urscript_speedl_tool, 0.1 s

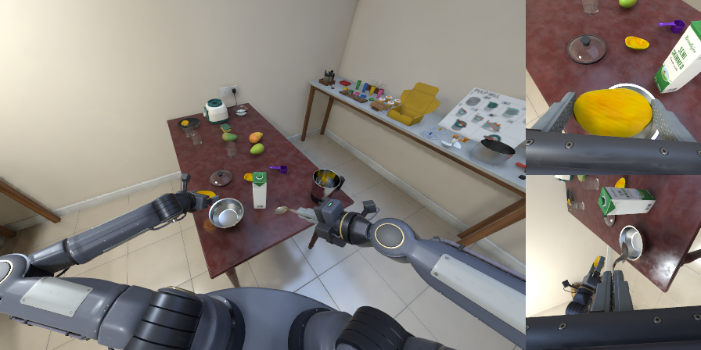R 114 436 271, -58 55 60, 41 83 -37, 2. L -245 598 457, 19 67 72, 97 0 -25, 95. Base. Head 6 46. Camera 1583, 0 72 70, 100 0 0

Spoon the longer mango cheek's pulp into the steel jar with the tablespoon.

speedl(in_tool([0.000, 0.000, 0.000, 0.00, 0.00, 0.00]), a=5) # right
rq_move(254) # right
speedl(in_tool([0.000, 0.000, 0.000, 0.00, 0.00, 0.00]), a=5) # left
rq_move(38) # left
set_base([0.007, -0.045, 0.05])
set_head([0.00, 0.00])
